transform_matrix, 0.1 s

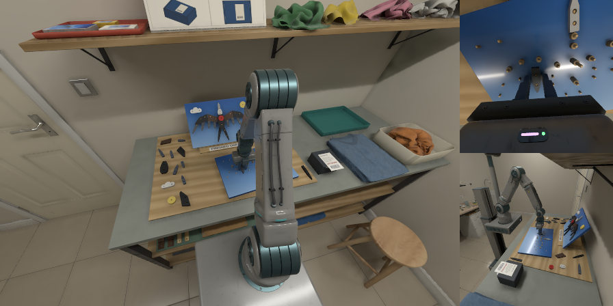R 484 -66 868, -1 0 -100, -5 -100 0, 25. Base. Head -14 47. Camera 1 130 1543, 66 -17 -73, -25 -97 0
matrix: 0.999 -0.054 -0.007 0.484 -0.054 -0.999 0.004 -0.066 -0.007 -0.004 -1.000 0.868; gripper: 0.025
base: 0.000 0.000 0.000
head: -0.253 0.821

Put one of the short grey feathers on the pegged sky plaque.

matrix: 0.999 -0.054 -0.007 0.484 -0.054 -0.999 0.004 -0.065 -0.008 -0.004 -1.000 0.868; gripper: 0.032
head: -0.252 0.822
